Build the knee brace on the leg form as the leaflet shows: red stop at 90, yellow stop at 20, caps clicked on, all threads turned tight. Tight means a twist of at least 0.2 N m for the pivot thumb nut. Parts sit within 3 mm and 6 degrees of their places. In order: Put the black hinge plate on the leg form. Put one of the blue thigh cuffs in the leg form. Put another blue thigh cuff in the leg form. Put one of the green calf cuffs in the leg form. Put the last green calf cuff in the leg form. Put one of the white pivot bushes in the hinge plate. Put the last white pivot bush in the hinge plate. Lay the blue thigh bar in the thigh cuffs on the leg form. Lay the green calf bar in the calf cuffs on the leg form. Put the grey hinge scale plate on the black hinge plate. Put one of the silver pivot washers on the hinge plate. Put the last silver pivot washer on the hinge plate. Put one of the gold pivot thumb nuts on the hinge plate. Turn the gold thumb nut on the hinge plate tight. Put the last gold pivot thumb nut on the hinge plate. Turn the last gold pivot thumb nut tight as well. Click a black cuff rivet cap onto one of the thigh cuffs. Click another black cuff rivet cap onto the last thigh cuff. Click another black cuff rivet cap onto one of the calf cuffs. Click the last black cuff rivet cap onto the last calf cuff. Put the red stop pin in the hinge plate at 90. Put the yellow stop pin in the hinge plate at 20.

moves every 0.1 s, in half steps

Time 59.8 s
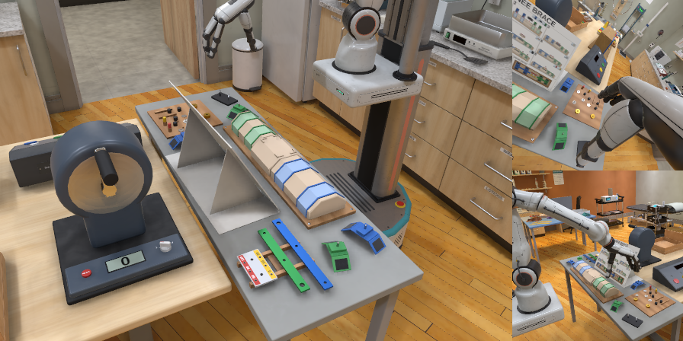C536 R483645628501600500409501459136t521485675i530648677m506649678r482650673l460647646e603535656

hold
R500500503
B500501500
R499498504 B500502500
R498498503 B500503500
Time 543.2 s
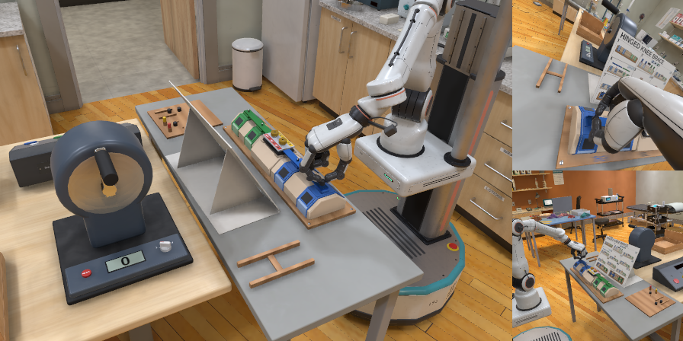C536 R551684488496600492400495493000t524551655i526580657m509564590r486561580l468559573e635583583

Ri501492496m500500499l501500499
Rt502510495i502490495
R500502503499500502500t502514493i503487493l501500500
R500506503498500503500t502513494i502488494
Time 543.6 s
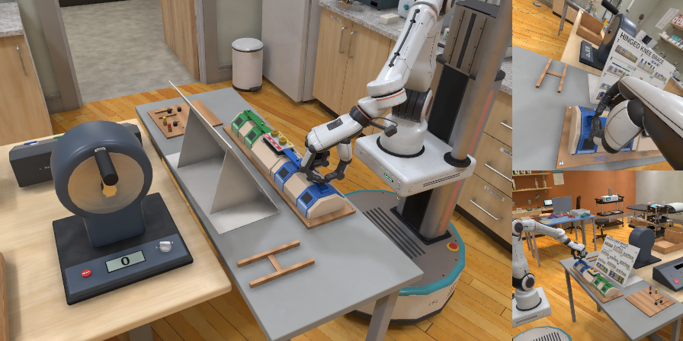C536 R551684488495600492400494493000t524551655i527580657m509564589r486561580l469559572e635583583

R500508503t501511495i501490495
R499508502
R499510502i502490494
R499514502t502513494i502488494
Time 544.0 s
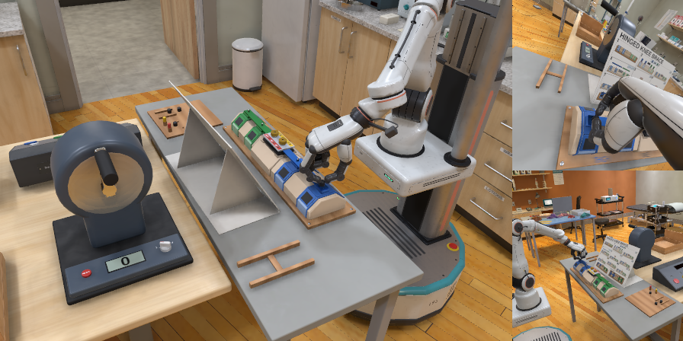C536 R551685488494599491400493493000t524550655i526580657m509564589r486561580l469559573e635583583

R499518502t502515493i502487493
R499518502i503487493
hold
hold
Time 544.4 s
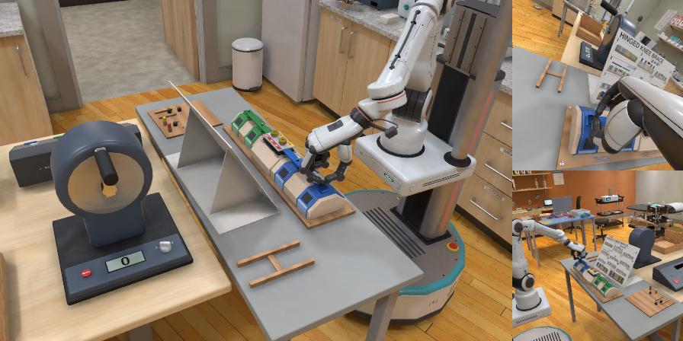C536 R551685488494599491400493493001t524550654i527580657m509564589r486561580l469559573e635583583

hold
R500510500
R500506500t501512496i501490495
R499504502t500504498i500496498
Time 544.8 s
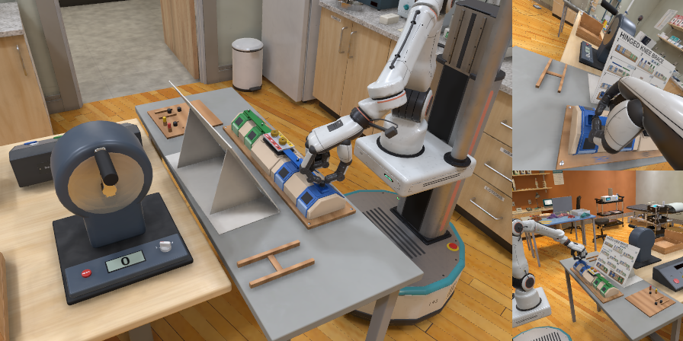C536 R551685488494599491400493493001t524550654i527580657m509564589r486561580l469559573e635583583

Rt500499500i500501500
Rt500498500
Rt500498500i500503500
Rt500497500i500503500
Rt500496500i500503500
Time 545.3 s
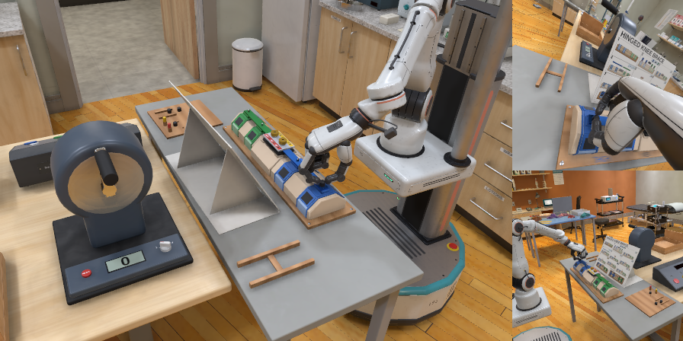C536 R551685488494599491400494493004t524548654i527582656m509564589r486561580l469559573e635583583

Ri500502500
Rt500499500i499503500m500499505r500499502l501498503
Rt500502500m500499508r501495505l501497504
R499496502t500501500i498504500m500500508r500497508l501497508
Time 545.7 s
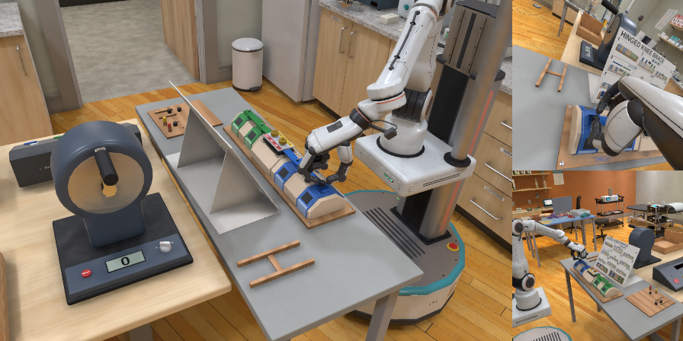C536 R550686488494599491400494493007t524545654i526585656m509563594r486559583l469557575e635583583

R494482508m500500508r500499505
R486468520m500499507r500500503l500499505
R469468539t500499501m500500503r500500503
R455480556m500500503l501500503
